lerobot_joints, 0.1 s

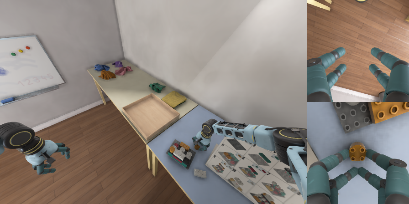R joints 70 47 -114 72 87 -49 -2, 478 -332 22, 0 -1 -100, 85 52 0, 26, tips 19 -21 130, 19 20 131, -19 6 126, -19 -6 126. L joints 72 101 -89 124 83 -74 -7, 329 420 222, 1 0 -100, -86 51 -1, 45, tips 18 31 131, 19 -30 131, -19 -31 131, -19 30 131. Torso joints 772. Base. Camera 137 -2 739, 74 -2 -67, -3 -100 0
{"right_j1.pos": 70.4, "right_j2.pos": 47.1, "right_j3.pos": -114.0, "right_j4.pos": 72.4, "right_j5.pos": 86.8, "right_j6.pos": -49.4, "right_j7.pos": -1.8, "right_grip.pos": 23, "right_thumb_x.pos": 18.9, "right_thumb_y.pos": -21.5, "right_thumb_z.pos": 130.2, "right_index_x.pos": 18.6, "right_index_y.pos": 20.5, "right_index_z.pos": 130.5, "right_middle_x.pos": -18.6, "right_middle_y.pos": 6.2, "right_middle_z.pos": 126.1, "right_ring_x.pos": -18.6, "right_ring_y.pos": -6.2, "right_ring_z.pos": 126.5, "left_j1.pos": 71.8, "left_j2.pos": 101.2, "left_j3.pos": -88.9, "left_j4.pos": 123.7, "left_j5.pos": 83.4, "left_j6.pos": -73.7, "left_j7.pos": -7.5, "left_grip.pos": 40, "left_thumb_x.pos": 18.3, "left_thumb_y.pos": 30.9, "left_thumb_z.pos": 131.1, "left_index_x.pos": 18.6, "left_index_y.pos": -30.5, "left_index_z.pos": 130.8, "left_middle_x.pos": -18.6, "left_middle_y.pos": -31.0, "left_middle_z.pos": 130.9, "left_ring_x.pos": -18.6, "left_ring_y.pos": 30.5, "left_ring_z.pos": 130.8, "t1.pos": 772.4, "forward.pos": 0.0, "left.pos": 0.0, "turn_left.pos": 0.0}

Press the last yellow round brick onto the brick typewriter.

{"right_j1.pos": 70.4, "right_j2.pos": 47.0, "right_j3.pos": -114.0, "right_j4.pos": 72.4, "right_j5.pos": 86.8, "right_j6.pos": -49.4, "right_j7.pos": -1.8, "right_grip.pos": 9, "right_thumb_x.pos": 18.9, "right_thumb_y.pos": 7.5, "right_thumb_z.pos": 115.2, "right_index_x.pos": 18.6, "right_index_y.pos": -22.5, "right_index_z.pos": 102.5, "right_middle_x.pos": -18.6, "right_middle_y.pos": -21.8, "right_middle_z.pos": 105.1, "right_ring_x.pos": -18.6, "right_ring_y.pos": 21.8, "right_ring_z.pos": 105.5, "left_j1.pos": 71.8, "left_j2.pos": 101.2, "left_j3.pos": -88.9, "left_j4.pos": 123.7, "left_j5.pos": 83.4, "left_j6.pos": -73.7, "left_j7.pos": -7.5, "left_grip.pos": 40, "left_thumb_x.pos": 18.4, "left_thumb_y.pos": 30.6, "left_thumb_z.pos": 130.8, "left_index_x.pos": 18.6, "left_index_y.pos": -30.6, "left_index_z.pos": 130.8, "left_middle_x.pos": -18.6, "left_middle_y.pos": -31.1, "left_middle_z.pos": 130.9, "left_ring_x.pos": -18.6, "left_ring_y.pos": 30.5, "left_ring_z.pos": 130.7, "t1.pos": 772.4, "forward.pos": 0.1, "left.pos": -0.1, "turn_left.pos": 0.0}
